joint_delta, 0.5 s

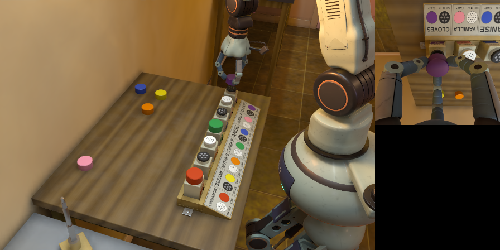R joints 51 11 127 9 38 -103, 227 -285 982, 0 0 -100, 71 70 0, 35, tips 0 -27 146, 23 13 146, -20 12 146. Torso joints 289. Base. Camera 351 749 1570, 1 -79 -61, -100 -5 4

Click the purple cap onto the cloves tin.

R493539505500464503486t500521491i474485485m524485486 B500500500
